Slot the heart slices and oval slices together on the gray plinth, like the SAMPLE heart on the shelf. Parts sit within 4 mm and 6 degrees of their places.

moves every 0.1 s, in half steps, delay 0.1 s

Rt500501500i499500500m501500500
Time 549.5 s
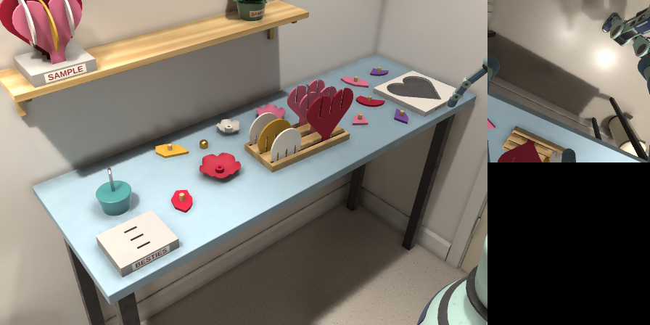C536 R634624470500600500422500437142t500418647i571541647m429541647e606516402

R487502508500502500500t500512500i490494500m510494500
R469508520500506500500
R453512531500516500500t500510499i491495499m509495499
R445514535500530500500t500507499i491495499m509495499
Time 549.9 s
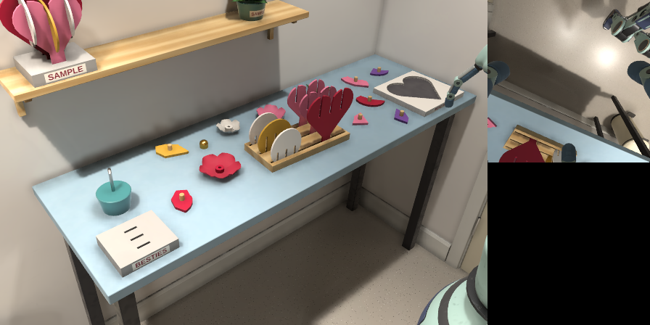C536 R631625472500600500421500439128t500428647i562536647m438536647e605516403

R445514535500536500500t500506500i490495500m510495500
R449512533500538500500t500505500i490494500m510494500
R453512531502538501500t500506500i489494500m511494500
R454512529502538501500t500507500i490494500m510494500
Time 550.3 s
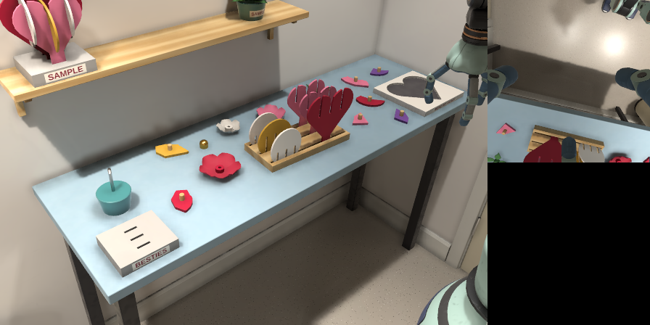C536 R618628480500600500407500464103t500437647i550529647m450529647e602519408

R454510529500538500500t500508500i490494500m510494500
R453510531500538500500t500509500i490494500m510494500
R452512533502538501500t500509500i490494500m510494500
R453512531502538501500t500509500i490494500m510494500
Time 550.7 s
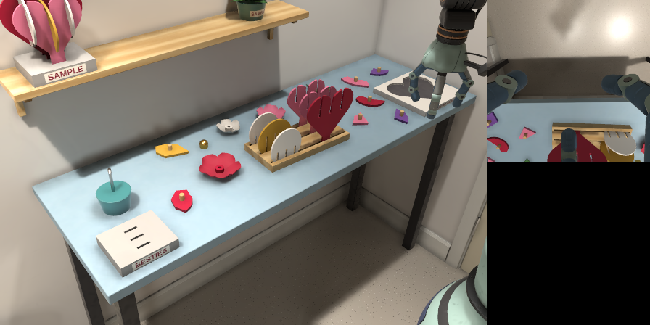C536 R608631487500600500400500491077t500447646i538522647m462522647e599521413

R453512531500538500500t500511500i490494500m510494500
R451512530500538500500t500512500i489494500m511494500
R453512531502538501500t500512500i490494500m510494500
R453512531502538501500t500512500i495497500m505497500
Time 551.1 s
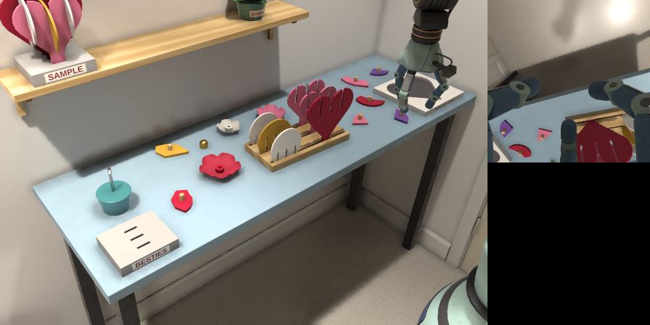C536 R597633493501600500402501520049t500461647i525515647m475515647e596525418

R453510531500538500500t500512500i496498500m504498500
R453512531500538500500t500503500i498499499m502499499
R453512531502538501500t500507497i487493495m513493495
R453512531502540501500t500505500i499499500m501499500
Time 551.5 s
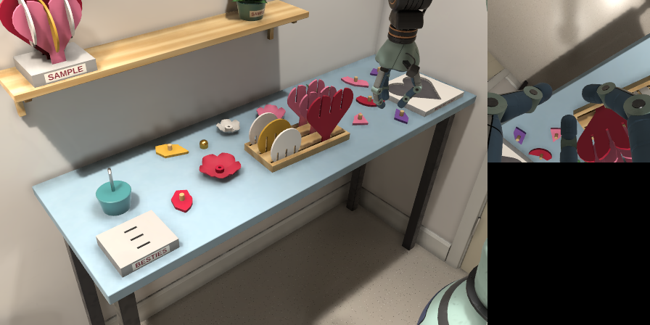C536 R587636500501600500412501547034t500472646i520512646m480512646e592530424

R453512531500538500500t500510497i490494495m510494495
R453512531500538500500t500518492i481489488m519489488
R450512531502538501500t500499501i505503502m495503502
R445514535502536501500t500493504
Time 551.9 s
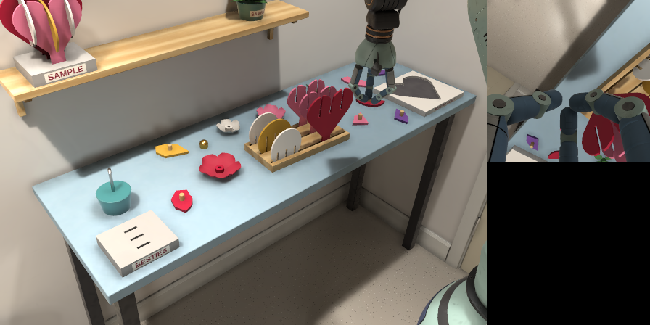C536 R576638507501600500429501570002t500487641i506503639m494503639e588535430

R445514535502528501500
R453512531500516500500
R468508519
R486502510502502501500
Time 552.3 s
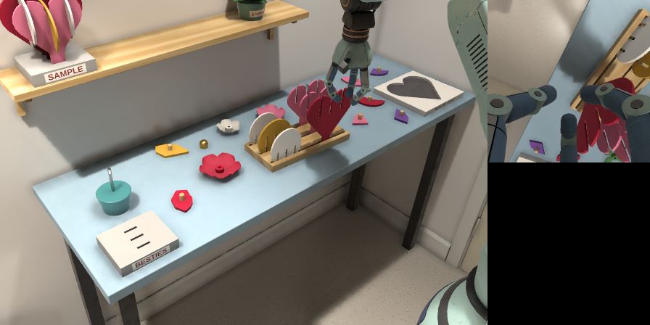C536 R565641514501600500442501582029t500477646i519511646m481511646e583543435

hold
hold
hold
B505499500
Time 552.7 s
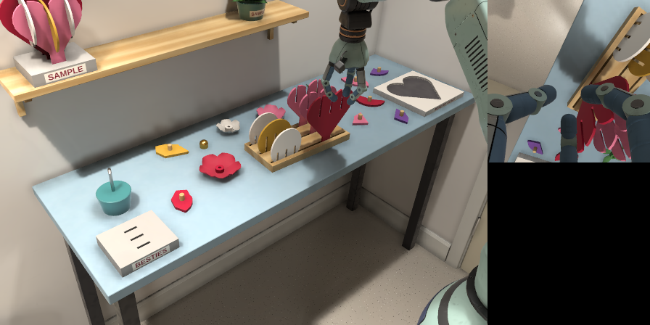C536 R564641514500600500443500582030t500477647i520511646m480511646e582544436

B516495500
B531491500
R497506508 B544488500
B551486500
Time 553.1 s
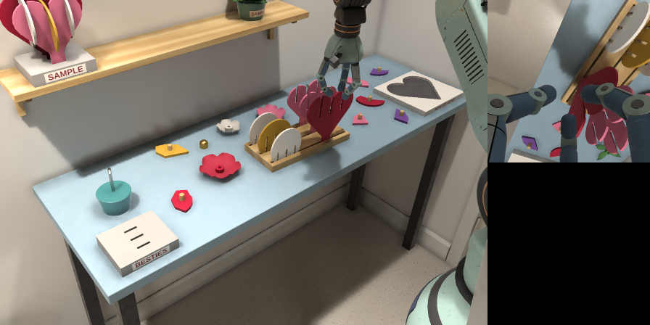C536 R561641522500600501443499582030t500477647i520511646m480511646e579544442

B553485500
R500502500 B547486500
B538489500
B525493500
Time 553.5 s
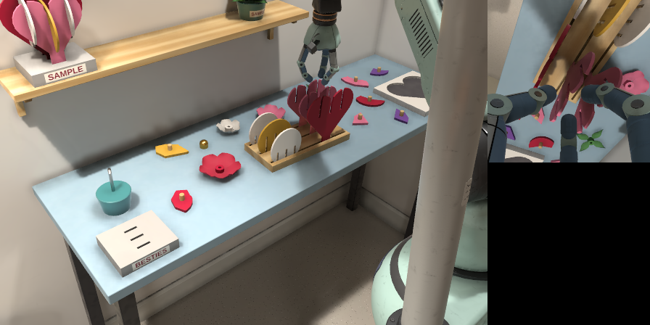C536 R552642544500600500443500582030t500477647i520512646m480511646e570544463

hold
hold
hold
hold
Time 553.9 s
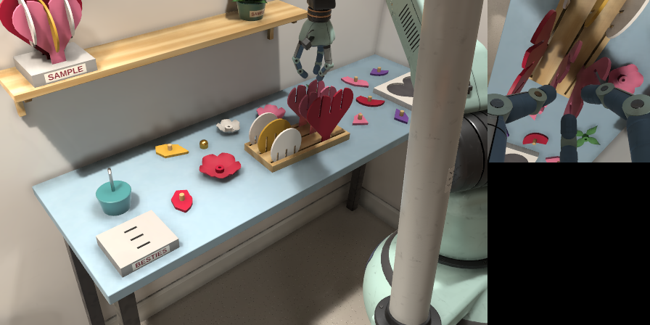C536 R550641547500600500443500582030t500477647i520512646m480511646e568544470

hold
hold
hold
R501502498
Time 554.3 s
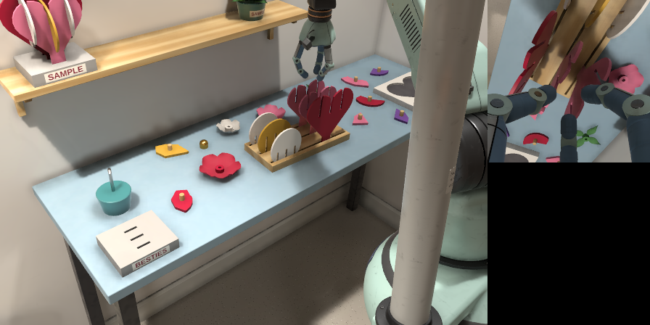C536 R550641547500600500443500582030t500477647i520512646m480511646e568544469

R502522497
R503544492
R504562491500502500500
R504568493
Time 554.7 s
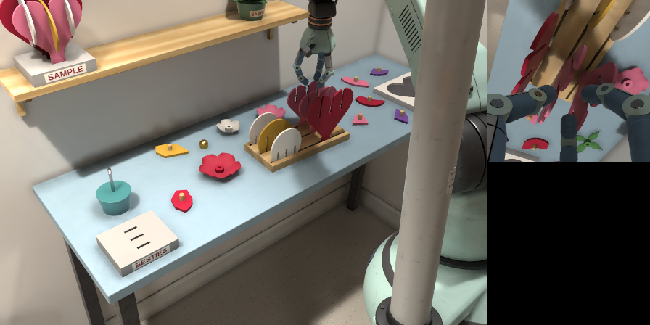C536 R551646546500600500443500582030t500477647i520512646m480511646e568545470

R502558497
R500540500
R500520500
R500506500
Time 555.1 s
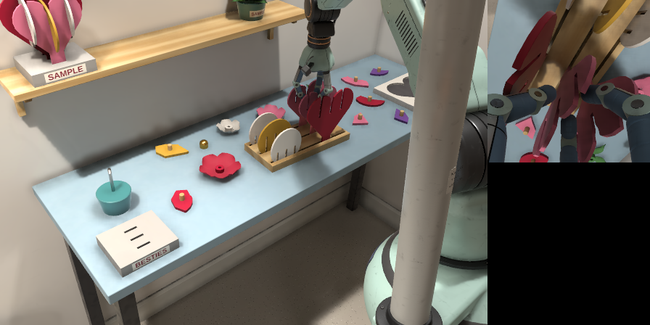C536 R551659546500600500444500583030t500477647i520512646m480511646e567550473

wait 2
Rt500505500i496498500m504498500
hold
Rt500505500i496498500m504498500
Rt500505500i496497500m504497500
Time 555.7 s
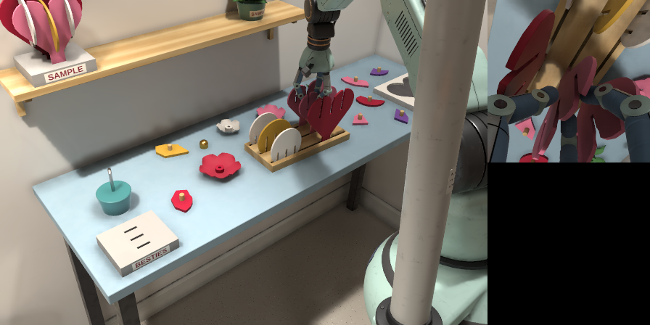C536 R551659546500600500444500583024t500481647i517510647m483510647e567550473

Rt500505500i496497500m504497500
Rt500505500i496497500m504497500
Rt500505500i496498500m504498500
Rt500505500i496498500m505498500
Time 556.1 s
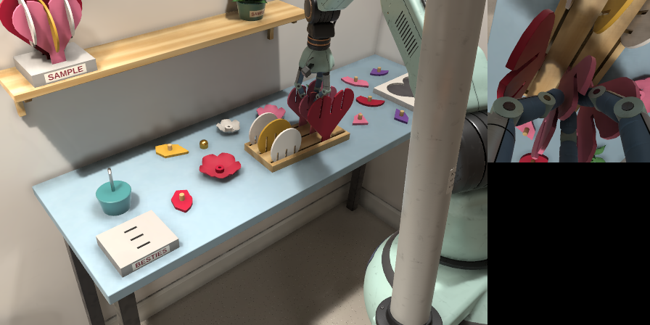C536 R551659546500600500444500583013t500487647i513507647m487507647e567550473

Rt500499500i498499500m505497500
Rt500499500i500500499m505496500
Rt500499499m505496499
Rt500503499i498498499m502498498
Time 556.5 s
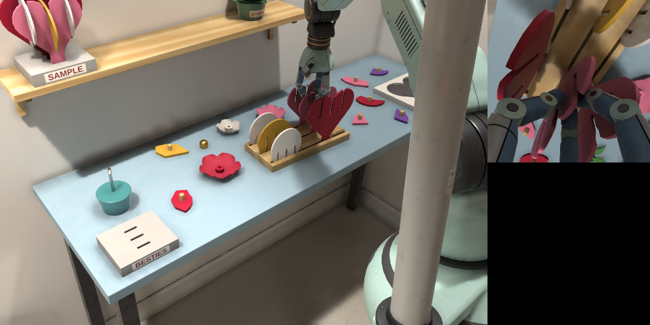C536 R551659546500600500444500583008t500487647i511507647m491506647e567550473

Rt500511495i489493494m511493492
Rt500518490i480488487m519488485
Rt500522487i476486482m523484480
Rm523485481
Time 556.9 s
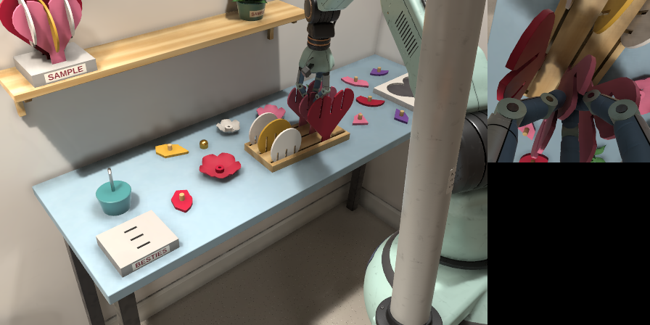C536 R551659546500600500444500583002t500489646i507505645m495505645e567550473

R500496500
R500488500
R500474500
R500456500
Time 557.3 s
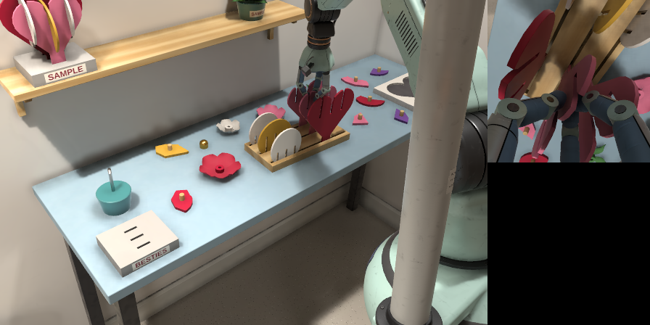C536 R551658546500600500444500583000t500489646i506505644m496505645e567549473

R500438500
R500422500
R500434500
R500468500
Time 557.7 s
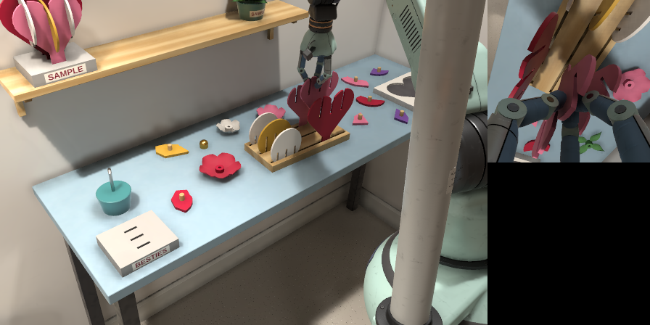C536 R551645546500600501444500583000t500489646i506505644m496505645e568544469

hold
hold
hold
R493480493
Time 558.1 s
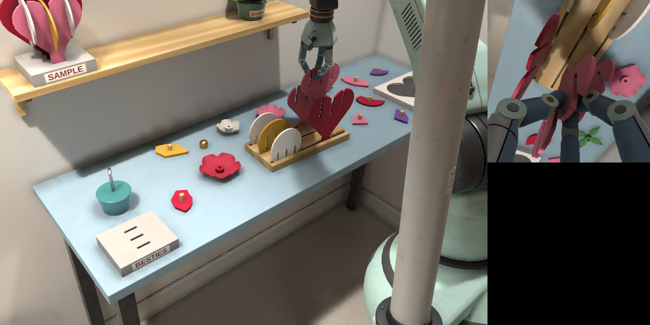C536 R551641546500600500444500583000t500489646i506505644m496505645e568542468

R481460482
R460452463
R439458447
R425466435498500499500
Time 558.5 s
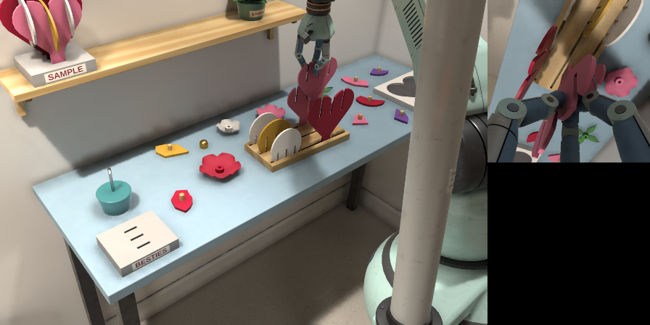C536 R547634542500600501444500583000t500489646i506505644m496505645e567538464

R422474430
R422482430
R418486428498498499500
R420490429
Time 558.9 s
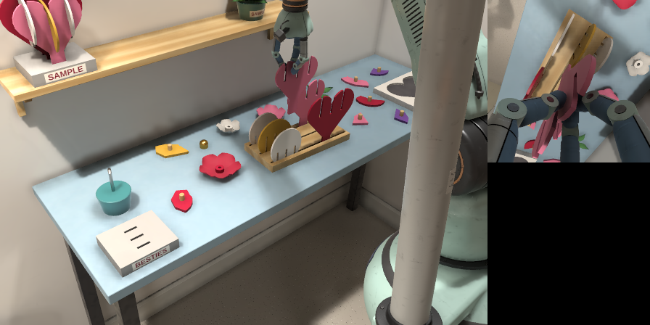C536 R530628527501600500444500583000t500489646i506505644m496505645e561531454

R418492428
R418494428
R420496429498498499500
R420498429
